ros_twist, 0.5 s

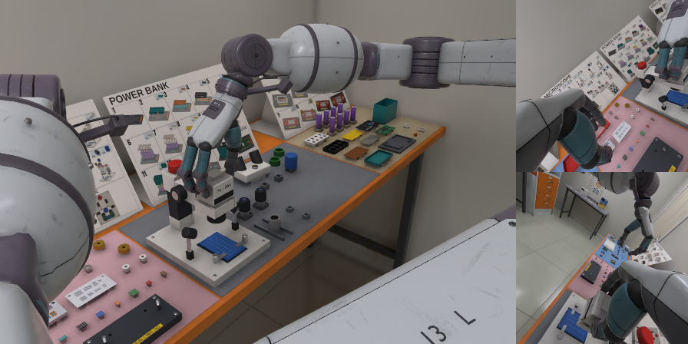R 707 129 181, 3 1 -100, -1 100 1, 52, tips 21 22 153, 30 94 155, 6 95 154. L 726 419 224, 0 0 -100, -94 33 0, 42, tips 21 -27 153, 30 -89 155, 6 -89 154. Base. Camera 129 645 608, 59 -66 -47, -75 -66 -2

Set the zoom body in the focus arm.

right_twist: {linear: {x: 0.000, y: 0.000, z: -0.011}, angular: {x: 0.00, y: 0.00, z: 0.00}}
right_gripper: {position: 0.053}
right_thumb: {thumb_x: -0.002, thumb_y: -0.054, thumb_z: 0.010}
right_index: {index_x: 0.000, index_y: 0.035, index_z: 0.006}
right_middle: {middle_x: 0.001, middle_y: 0.021, middle_z: 0.005}
left_twist: {linear: {x: 0.000, y: 0.000, z: 0.000}, angular: {x: 0.00, y: 0.00, z: 0.00}}
left_gripper: {position: 0.042}
left_thumb: {thumb_x: 0.000, thumb_y: 0.000, thumb_z: 0.000}
left_index: {index_x: 0.000, index_y: 0.000, index_z: 0.000}
left_middle: {middle_x: 0.000, middle_y: 0.000, middle_z: 0.000}
cmd_vel: {linear: {x: 0.000, y: 0.000}, angular: {z: 0.000}}
